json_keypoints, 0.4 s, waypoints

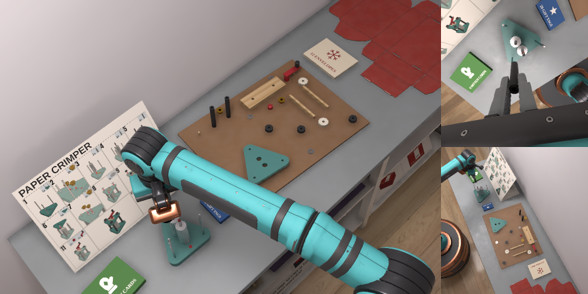R 514 362 271, 1 0 -100, -5 -100 0, 13. Camera -152 376 1403, 55 -14 -82, -34 -94 -7
{"arm": {"points": [513.1, 362.8, 390.6, 514.8, 378.7, 270.5, 513.1, 345.8, 270.7]}}

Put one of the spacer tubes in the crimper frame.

{"arm": {"points": [483.5, 378.6, 376.8, 483.9, 388.6, 256.9, 482.9, 368.6, 256.8]}}
